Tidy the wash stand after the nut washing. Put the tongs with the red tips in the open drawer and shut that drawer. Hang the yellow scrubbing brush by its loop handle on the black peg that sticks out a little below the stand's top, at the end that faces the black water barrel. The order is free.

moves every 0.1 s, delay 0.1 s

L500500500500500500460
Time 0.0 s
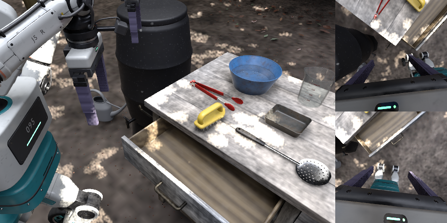C540 R459604374500600500501500400128e418561317 L473602484500600500501500400128e407570480

L501506502498498496460
L502516504496495491460
L502526507493492485500
L503534508491489480460
L503538509489487478472
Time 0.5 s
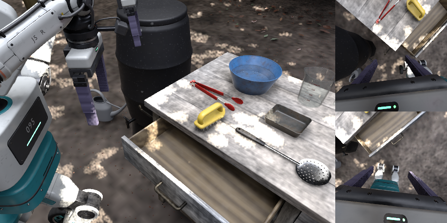C540 R459604374500600500501500400128e418561317 L474611486517598494509492401092e397573489

L503538509488488478500
L504534507490489480500
L505525502493492485500
L504517500495494490500
L503515500496495493500
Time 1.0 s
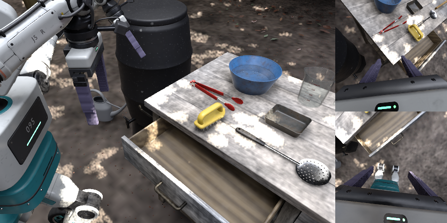C540 R459604374500600500501500400128e418562317 L476627489552584485522469407075e377605512

L504515500496496493500
L506514499497496493500e535576500
L509517497496494493500e530566492
L517524491495490492500e519556488
L528528482494487492500e515544487
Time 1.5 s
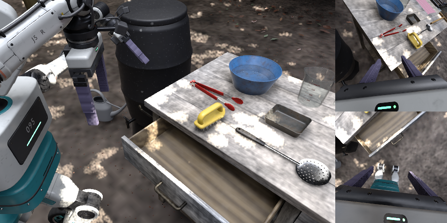C540 R459604374500600500501500400128e418561316 L480636488566574484526459413075e389641514

L535524473495488496500e517517492
L537517467497491501500e530499493
L534510468499494504500e545497487
L531506470499496505500e552500479
L532504468500496507500
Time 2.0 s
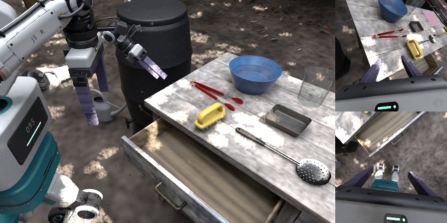C540 R459604374500600500501500400128e418562317 L498646473569572492540453421075e404651507

L535502464500497509500e557486469
L536500462501497510500e552478468
L535500463501497511500e546471467
L535500462501497511500e541469464
L536500462501497510500e538471458
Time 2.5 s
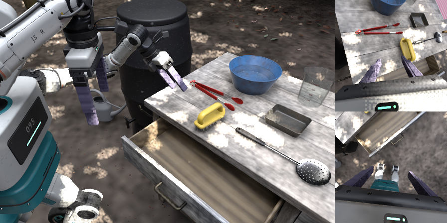C540 R459603374500600500501500400128e418561317 L517647453554584497553463424075e434643490

L535500463501498510500e535471452
L533500465501498510500
L529500470500498508500
L523501476500498506500
L515501485500499504500
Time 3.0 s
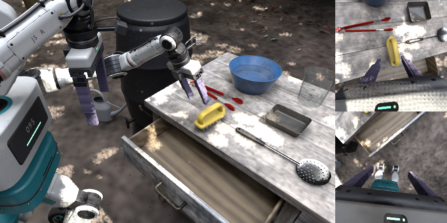C540 R459604374500600500501500400128e418561317 L534646435538593502562476426075e451626464

L509501492
L504502497499500500500
hold
hold
L501500500
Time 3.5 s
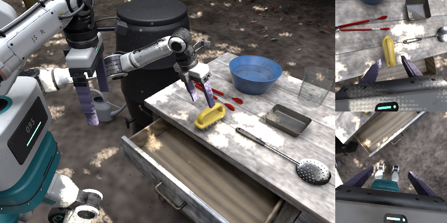C540 R459604374500600500501500400128e418561317 L537647431535594502564478426075e454621455

hold
hold
L502504500
L505511500500499500500
L507518500
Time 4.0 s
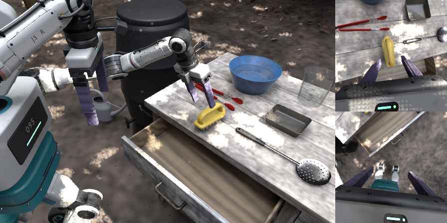C540 R459604374500600500501500400128e418561317 L538648431535594502564477426075e454621455

L509521500
L509522500
L509521500
L507519500
L505514500
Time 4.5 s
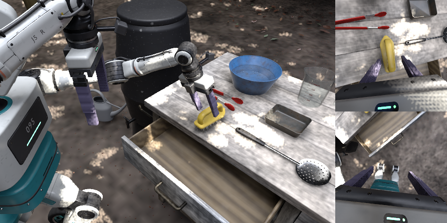C540 R459604374500600500501500400128e418561317 L543659431535594502564477427075e454626453

L504510501500499500500
L502506501
L501503500500500500500
hold
hold
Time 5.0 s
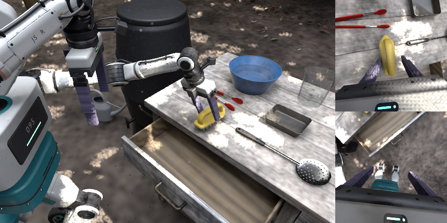C540 R459604374500600500501500400128e418561317 L544663432535594502565477427075e455628452

L500500500500500500460
L500500500500500500460
L500500500500500500460
hold
L500500500500500500460
L500500500500500500460
L500500500500500500467
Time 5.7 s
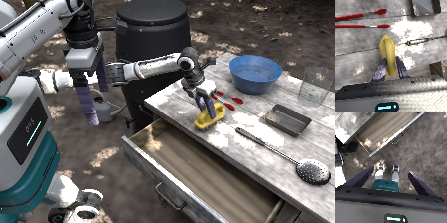C540 R459604374500600500501500400128e418561317 L544663431535594502565477427026e455628452

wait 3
R500499500 L500499500
R500495500e500495500 L500495500e500493501
R500488500e500488500 L500487500e500486501
R499481500e500482500 L500479500e500480500
R499475500e500480502 L500474500e500476498
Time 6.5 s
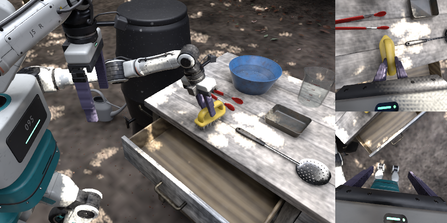C540 R459600374500600500501500400128e418559317 L544659432535594502565477427026e454625452

R500475500e500479502 L500474500e500477498
R500478500e500479501 L500476500e500478500
R500481500e500479500 L500480499e500480501
R500481500e500479500 L500480500e500480501
R500479500e500479500 L500480500e500480500
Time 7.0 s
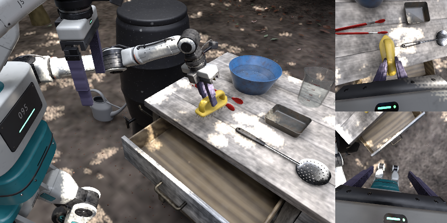C540 R459587374500600500501500400128e418548317 L544647431535594502565478427026e455613452

R500479500e500479500 L500478500e500479500
R500482500e500479499 L500481499e500481501
R500489500e500482497 L500488499e500486502
hold
hold
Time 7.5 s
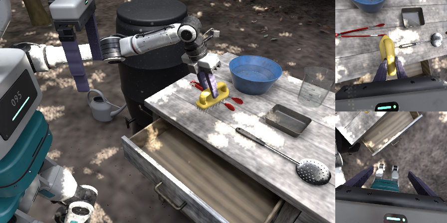C540 R459578374500600500501500400128e418537317 L544638431535594502565477427026e455602452

L500500501
hold
hold
L492501507501501500500
L484503514503501500500
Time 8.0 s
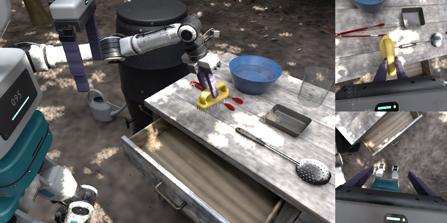C540 R459579374500600500501500400128e418536317 L544638432535594502565478427026e454602452

L475504522504501501500
L469505527504502501500
L464506531505502501500
L462507534506502502500
L460507535506502502500e477510539
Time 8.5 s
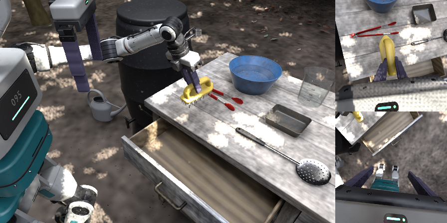C540 R459579374500600500501500400128e418536317 L528641445535593509562484423026e448612470

L460507536506502502500e473500542
L460508536506502502500e468491544
L460509535506502502500e465495540
L460510535506502500500e463501535
L461511535506502499500e458502534
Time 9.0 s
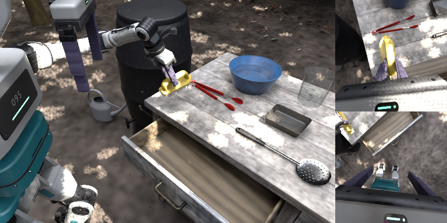C540 R459579374500600500501500400128e418537317 L507646464534592518559494420026e432613493

L462512535505502499500
L463513534505502498500
L463514534505502497500
L464515534504501496500
L465516533504501495500
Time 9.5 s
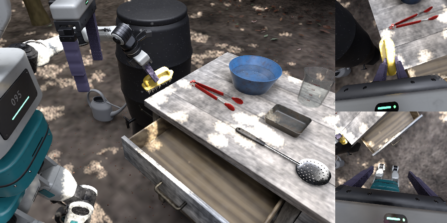C540 R459579374500600500501500400128e418536317 L486653483540588526556499417026e406612510

L465517533505502494500
L464517533505502494500
L464517533504502494500
L465517533504501494500
L466518532504501493500
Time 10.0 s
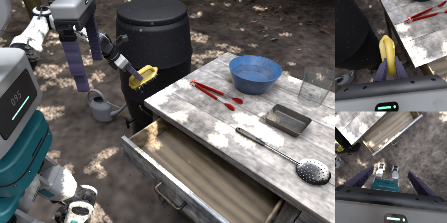C540 R459579374500600500501500400128e418536317 L467663501551580531553500415026e371595515

L468523528505501491500
L472529522506500490500
L480533512506499489500e489514499
L488534505505499489500e498524505
L493536500505498488500
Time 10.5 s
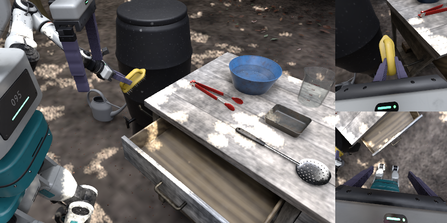C540 R459579374500600500501500400128e418537317 L453678513565566538553498415026e354587510

L497540495506498487500
L500542491507498486500
L501542490506498485500
L501540489506498485500e569550499
L500538489505498486500e553559489
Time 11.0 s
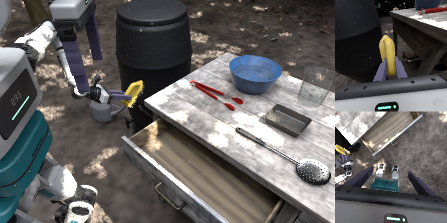C540 R459579374500600500501500400128e418536316 L452700509578542547554493416026e376606515

L497537490504497488500e537560483
L499528492504498490500e523548482
L500518495503498493500e510531487
L499510497e503518492
L500504499500500499500e499507497
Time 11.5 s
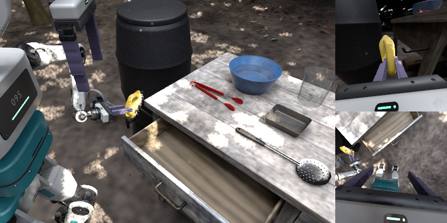C540 R459579374500600500501500400128e418536317 L452715505582523552556489418026e394633508

L500501500e498501500
hold
hold
hold
L506499495
L512499489
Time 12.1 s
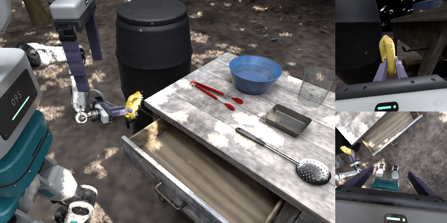C540 R459579374500600500501500400128e418536317 L452715505582523552555489417026e394634507

L516499485
L517499484
L518498483
L518499483
L517499483
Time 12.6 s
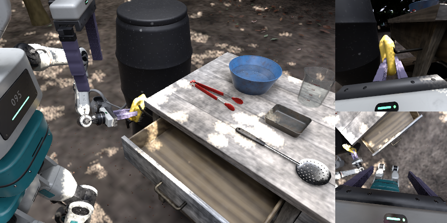C540 R459579374500600500501500400128e418536317 L460715498582523552555489418026e398637505

L517500484
L515503485
L512505486
L508509489
L505513493e509511489
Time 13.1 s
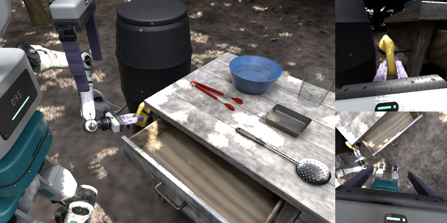C540 R459579374500600500501500400128e418536317 L468716489582523552555489418026e402642501

L502513495
L501509496
L501507497
L501504499500500500537
L500502499
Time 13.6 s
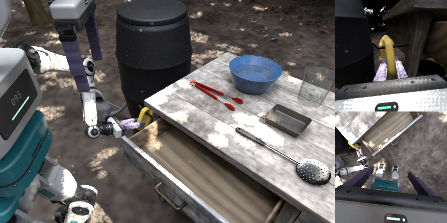C540 R459579374500600500501500400128e418536317 L470722486582523552555489417026e405647497

hold
hold
hold
hold
hold
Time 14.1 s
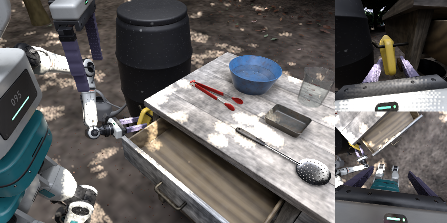C540 R459579374500600500501500400128e418536317 L470722486582523552555489417063e405647496

hold
hold
hold
L493498496
L485495490
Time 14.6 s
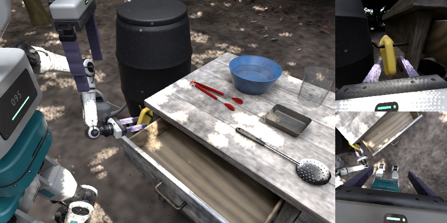C540 R459579374500600500501500400128e418536317 L470722486582523552555489417063e405647496

L478493485500499501500
L476490484499498503500
L480483483496496509500e490492510
L486475484493494516500e493482515
L492470485491492522500e502473517
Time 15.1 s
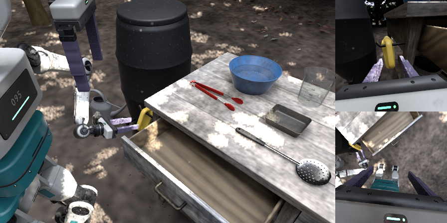C540 R459579374500600500501500400128e418536317 L459715478577534554560491421063e402646498

L497467486489491525500e510469514
L498466486489491526500e514470511
L497466486489492526500e516475504
L497465486489492526500e518479500
L498464486489491526537e522481497
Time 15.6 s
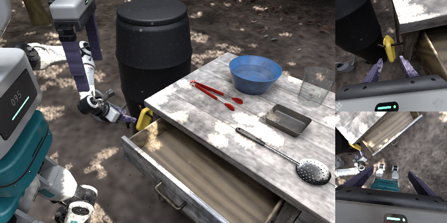C540 R459579374500600500501500400128e418536317 L456697470542574553572508431063e406631505

L505462486490494524500
L514460489491498521500e525477494
L524462493492502515500e523469495
L534464498494507509500e518464497
L540468502496510504500e513473496
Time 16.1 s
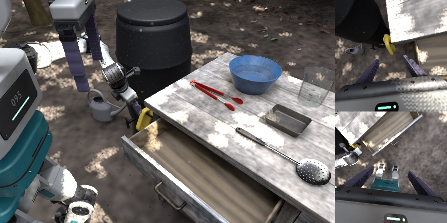C540 R459579374500600500501500400128e418537317 L464676465510591540569523431099e418619503

L544470504497511500500e509481497
L546472506497513498500
L548474507497515497500
L550478508498517495500
L551482510498519492500
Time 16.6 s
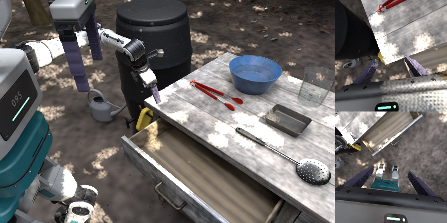C540 R459579374500600500501500400128e418537317 L489661467519593531550518415100e424608500

L553487512498522490500
L554493515498525488500
L554498516498526486500
L554501516497527484500
L552503515497528483500
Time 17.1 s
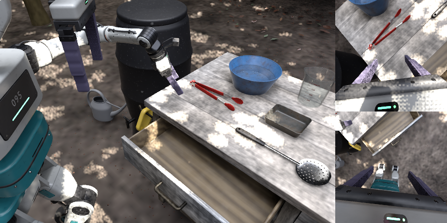C540 R459579374500600500501500400128e418537317 L518656474546588512511507401100e422608502

L550504515498527483500
L548503515498526484500
L545502514498524485500
L538502512498520486500
L529503510498516489500
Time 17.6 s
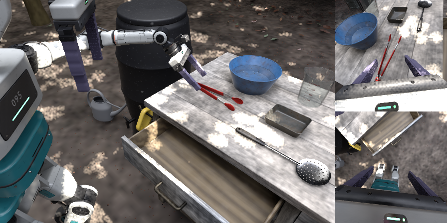C540 R459579374500600500501500400128e418537317 L543657482567571479465506407100e423614501

L520503507499511492500
L511502503500506495500
L504502501501503498500
L501501500
hold
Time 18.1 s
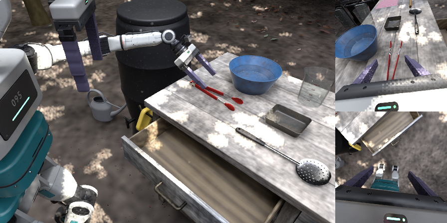C540 R459579374500600500501500400128e418537317 L551657484569564468452509413100e430618494

hold
L500501501500500500481
L501508501501499502500
L501515500502499504500
L502519499502499504500
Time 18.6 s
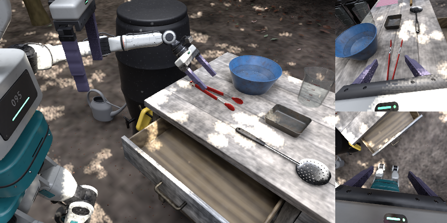C540 R459579374500600500501500400128e418537317 L551660484569566469452509413100e430618494

L503520500502499504500
L505520499502500503500
L507517498501500502500
L508513497
L507509497
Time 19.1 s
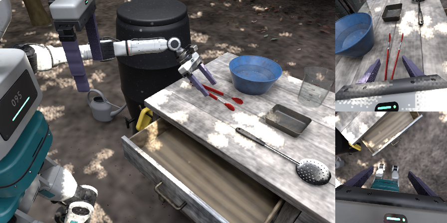C540 R459579374500600500501500400128e418537317 L554670484565570471452508413081e436620487

L505505498
L503503499
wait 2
L500500500500500500460
L500500500500500500460
L500500500500500500460
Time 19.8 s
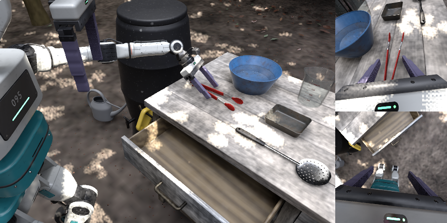C540 R459579374500600500501500400128e418537317 L556672483565570471452508413081e439620483

hold
L500500500500500500460
L500500500500500500460
L500501500500500500490
L500502500500500500493
